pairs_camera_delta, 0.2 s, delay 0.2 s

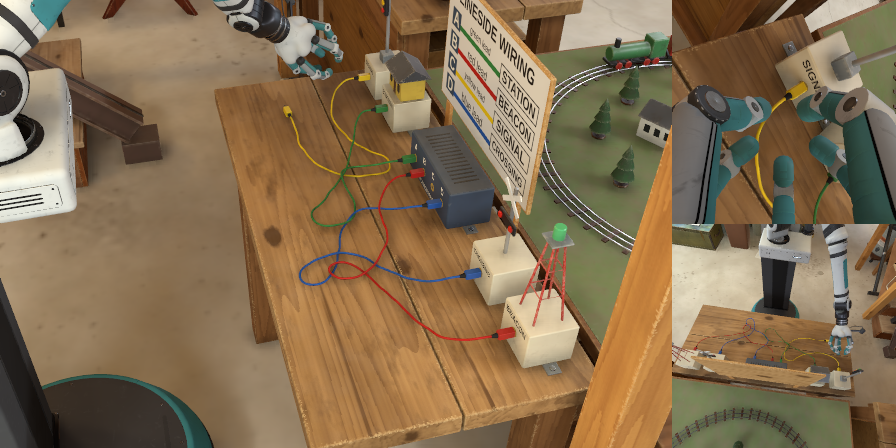R -21 -370 1805, 64 24 73, 50 59 -63, 44, tips 0 -30 146, 28 -9 146, 18 24 146, -18 24 147, -28 -9 146. Base. Camera 997, 0 -76 -65

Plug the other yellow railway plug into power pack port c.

position x=-41 y=+14 z=-22 rotation rx=-8.4 ry=-22.5 rz=-9.0 grip=+1 thumb thumb_x=+0 thumb_y=+0 thumb_z=+0 index index_x=+0 index_y=+0 index_z=+0 middle middle_x=+0 middle_y=+0 middle_z=+0 ring ring_x=+0 ring_y=+0 ring_z=+0 little little_x=+0 little_y=+0 little_z=+0 | base forward=+0 left=+0 turn_left=+0.0
